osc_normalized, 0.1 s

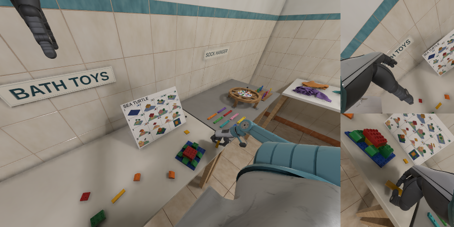R 271 -583 25, 0 0 -100, 96 29 0, 3, tips 18 33 106, 18 59 108, 6 43 64. L 472 -32 598, 0 0 -100, -100 0 0, 96, tips 15 12 123, 21 -106 124, 4 -106 125. Base. Camera 111 -55 634, 61 -50 -62, -63 -77 0

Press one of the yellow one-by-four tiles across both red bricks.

[0.001, -0.001, 0.004, 0.000, 0.000, 0.000, 1.00, 0.000, 0.000, 0.000, 0.000, 0.000, 0.000, 0.000, 0.006, -0.003, 0.000, 0.000, 0.000, 0.000, 0.000, 0.000, -1.00, 0.000, 0.000, 0.000, 0.000, 0.000, 0.000, 0.000, 0.000, 0.000, 0.000, 0.000, 0.000]
